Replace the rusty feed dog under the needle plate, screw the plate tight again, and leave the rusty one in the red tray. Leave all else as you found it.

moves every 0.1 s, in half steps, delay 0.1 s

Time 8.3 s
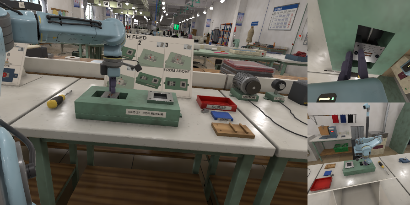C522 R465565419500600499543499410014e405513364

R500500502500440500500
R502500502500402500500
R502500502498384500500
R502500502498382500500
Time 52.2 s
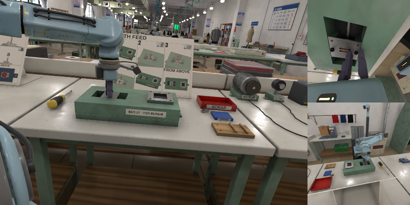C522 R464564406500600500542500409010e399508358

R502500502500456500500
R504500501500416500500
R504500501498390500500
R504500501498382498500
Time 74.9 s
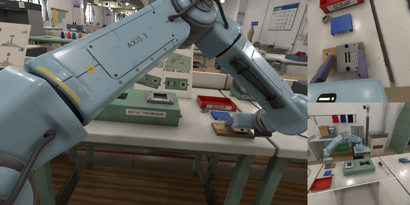C522 R581575391501559581600500498060e513499353

hold
R502502502
R504496501
R502480500
R494460499
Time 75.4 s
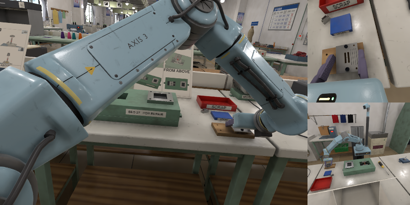C522 R582575391501559581600500498060e513499353

R474442504
R453434511
R429446514498500498500
R413464516e422446508
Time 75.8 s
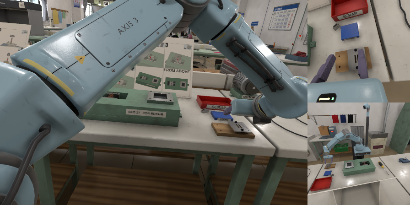C522 R574562392502559581600500498060e502486351

R406474518498500500500e420454508
R402482520
R400486521498498500500
R402490518
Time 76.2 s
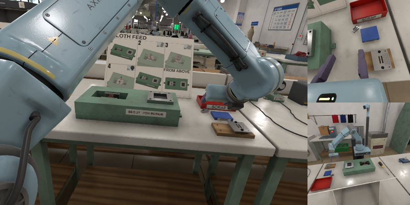C522 R554556396502560580600500498060e485476352

R402494518498500500500
R400496521e420474498
R400498521498500500500e419478496
R402500518496500501500e422480489
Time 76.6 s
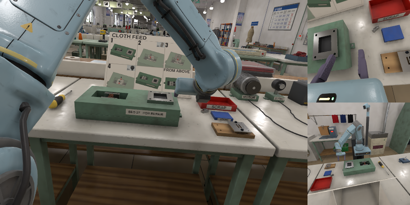C522 R532555400502561579600499498060e467470351

R404500518e425480486
R400500519e423482485
R402502518
R402502518498500500500
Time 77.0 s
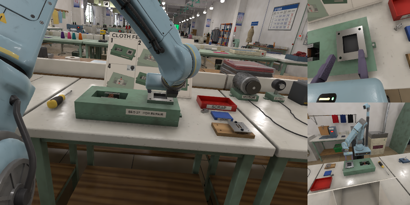C522 R510555404502562578600500498060e450466348

R402502520
R400502519498500500500
R400504519
R404504518498498500500
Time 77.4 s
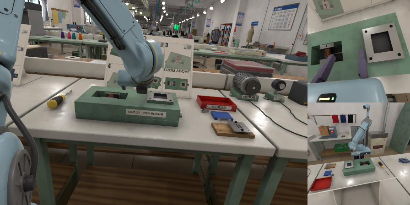C522 R488556408502563578600500498060e435465342

R412506518
R427508515498500500500e441510485
R451510509e457512491
R471508507e477508497
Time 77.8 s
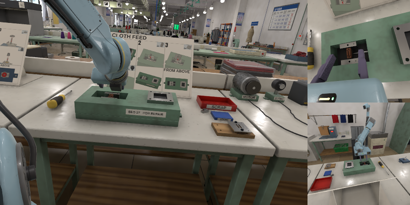C522 R470557412501564577600500499060e423466339

R486504503
R492502502
hold
hold
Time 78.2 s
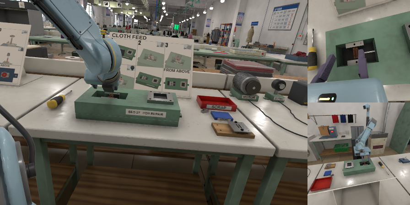C522 R467558412501564577600500499060e421467339

R500502500
hold
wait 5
R502500500
hold
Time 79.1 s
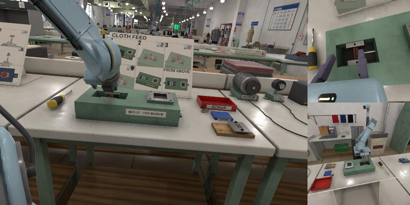C522 R467558412501564577600500499060e421467339

hold
hold
R499508504500500500466
R498516509
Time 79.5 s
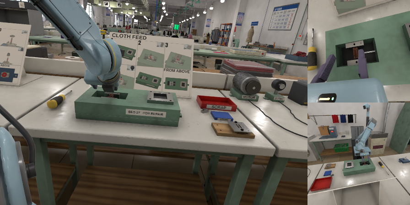C522 R468559413501564577600500499057e421468340

R496520511
R496518509
R497518507
R497518505
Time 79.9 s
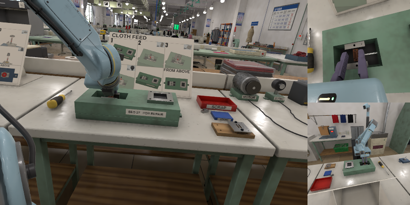C522 R467563415501564577600500499026e419472343

R496516501
R496514499500500498500
hold
hold
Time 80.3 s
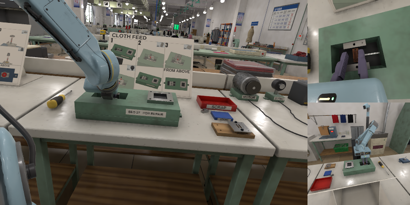C522 R466566415502564577600499499026e418474345

hold
R500500500500500500474
hold
hold
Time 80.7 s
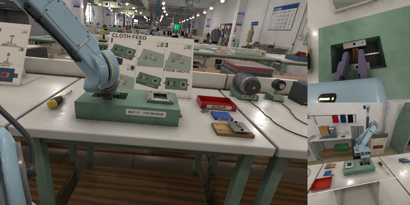C522 R466566415501564577600499499014e418474345

hold
hold
hold
R502492502
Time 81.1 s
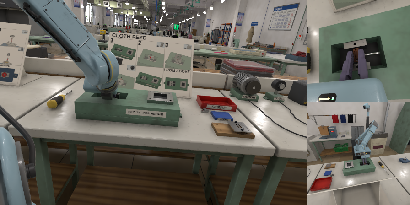C522 R466566415501564577600499499013e418474345

R502476502
R515462503500502500500
R535456510498504500500
R560462519498506500500
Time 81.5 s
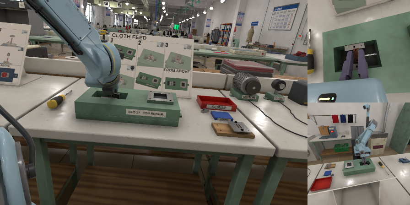C522 R470559416503565576600499497012e422468341

R582472526498508500500
R593482532498508500500
R595488531498508500500
R597492529496510501500
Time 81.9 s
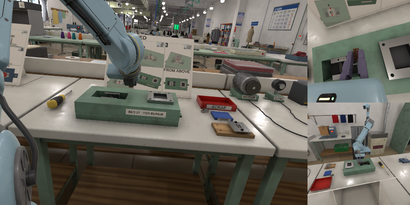C522 R489554422507566575600500491012e435468347

R597492531496510501500
R599494531498508500500
R599496531498508498500e554532539
R597496531498508500500e552534537
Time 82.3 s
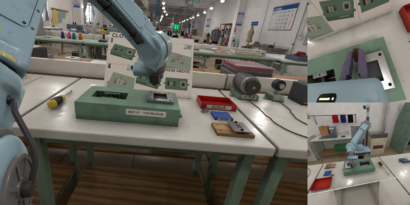C522 R508553428511568573599500485012e445471352

R595498531498508500500
R597500529498508500500
R595500530498508498500
R595502531498508500500
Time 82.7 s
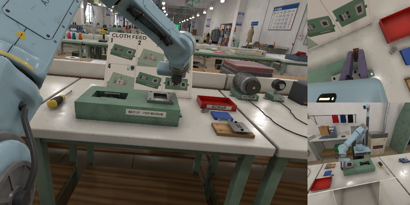C522 R532553436516570570598500478012e461482362

R597504531498508500500
R599508531498508500500
R597508531500508500500
R595514531500510500500e571572523
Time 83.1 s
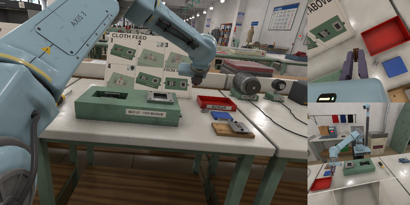C522 R553555443519571567596500472012e477494367

R595520530498510500500e574582520
R586528527498508500500
R578538525498508500500
R553540519500506498500
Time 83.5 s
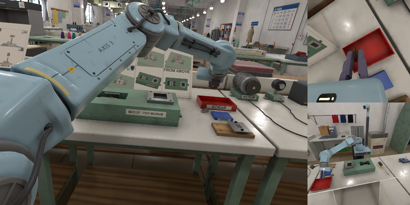C522 R572561449523573564594500466012e494512370

R527536510
R507524505502502500500
R500514502
R500506500
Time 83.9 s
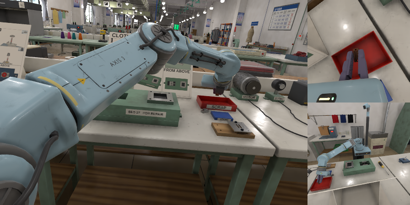C522 R576567450525573564593500464012e498518370

R500502500
hold
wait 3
R502518500498500500500
R502534500498498500500
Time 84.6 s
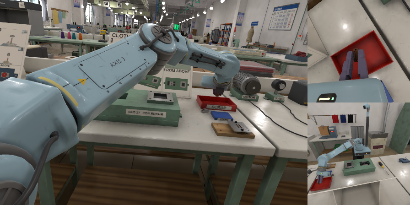C522 R576568450525573564593500464012e498519370

R502540500
R500534500
R500528500
R500522500
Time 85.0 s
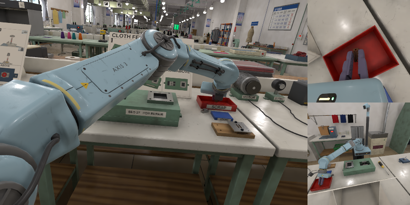C522 R576576450524573563594500465012e499523371

hold
hold
R500504500498500500510
R500504500498500500509
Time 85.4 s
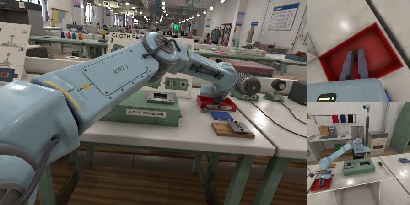C522 R576577450524573564594500465012e499523371

R500504500
hold
hold
R502498500
R504496499
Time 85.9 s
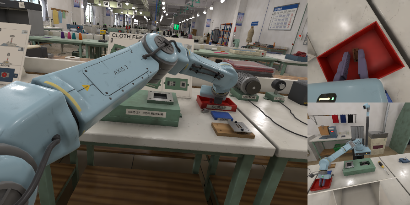C522 R576578450524574563594500465022e499523371

R504484499
R500468498500502500500
R491452490498512502500
R483450477495522503500
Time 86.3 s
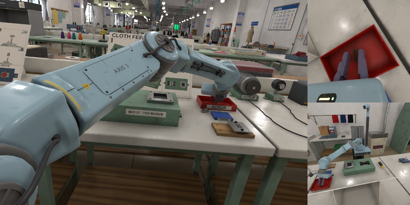C522 R577573449525574563593500463022e498519371

R471460464491528504500e428458517
R465480453491532504500
R457492446491536506500
R456496440491536506500
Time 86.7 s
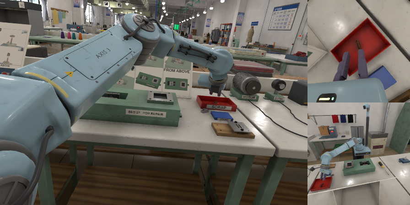C522 R570566441535578552583500444022e481510374

R456502440491534506500
R458504442491532506500
R461510447493532506500
R465516457493530506500
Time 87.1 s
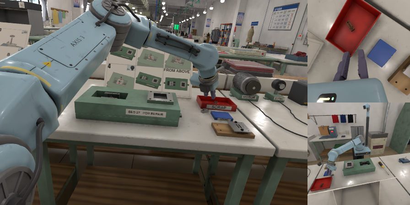C522 R561566428543582537566500425022e465506375

R477520472495522505500
R490520484497514503500
R496516493498506502500
R498510498498502502500
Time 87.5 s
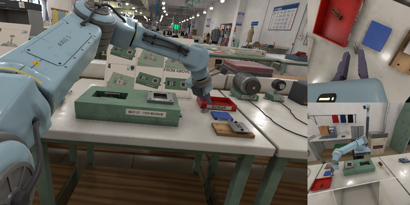C522 R556570423545585529555499416022e460509377

hold
hold
R500500498500502500500
hold
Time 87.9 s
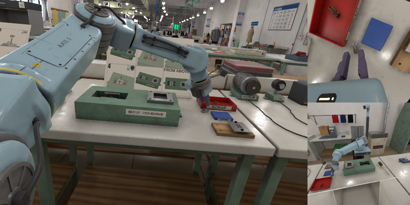C522 R556570423544585528554500416022e460509377

hold
hold
R505516505
R508532508
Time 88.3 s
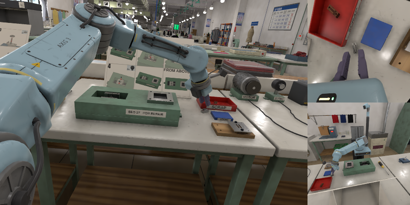C522 R557572423545585528554500416022e461510377

R506534509
R502526508
R499520506502500500500
R499518504
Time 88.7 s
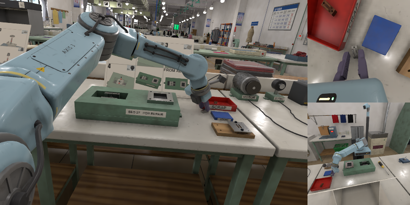C522 R557578425545585528553500415022e462514378

hold
hold
hold
R500500500
R500500500500500500478
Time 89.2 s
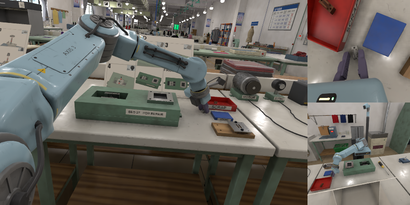C522 R557579425545585528553500415022e462515379

hold
hold
hold
hold
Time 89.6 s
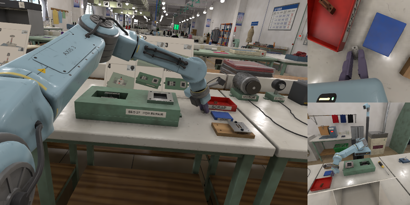C522 R557579425545585528553500415013e462515379

hold
R500496500
R500480500
R496458501500496500500
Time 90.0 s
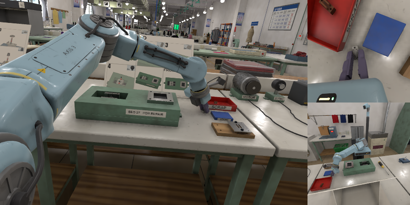C522 R557577425545585528553500415012e462514378

R481436498500486500500
R462424494500478500500e470434476
R439428491500474500500
R422446491498472500500
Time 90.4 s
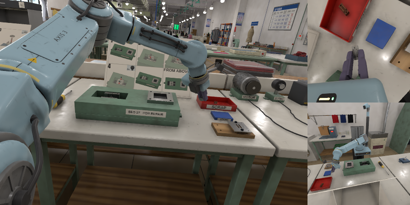C522 R549562424540585535565500424012e456501373

R411462490498470500500
R405474487498470500500
R401482488500472500500
R401490488500472500500
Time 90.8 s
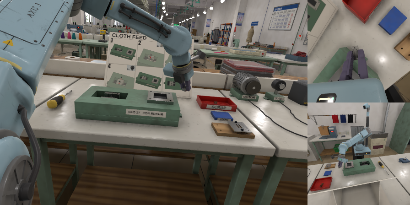C522 R529556421532585543580500440012e444486364

R399494488498472500500
R401496488498472500500
R399500488500472502500
R399502488500474502500e457466456
